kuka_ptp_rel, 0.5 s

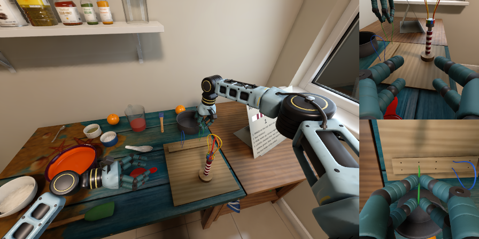R joints 96 33 -105 60 104 -80 -65, 603 -247 927, 1 7 -100, 0 100 7, 0, tips 19 -7 132, 19 8 132, -19 6 131, -19 -9 131. L joints 6 43 -23 116 105 -53 25, 415 48 937, 15 -96 -26, -99 -15 0, 40, tips 18 28 131, 19 -28 131, -19 -28 131, -19 28 131. Torso joints 680. Base. Camera 137 -19 1389, 74 -17 -65, -22 -97 0

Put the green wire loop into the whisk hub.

R: PTP_REL {A1 12.83, A2 -2.32, A3 1.32, A4 -2.65, A5 3.66, A6 -13.91, A7 0.61}
L: PTP_REL {A1 0.08, A2 0.01, A3 0.01, A4 0.02, A5 0.00, A6 -0.02, A7 0.10}
L: GRIP(40.1)
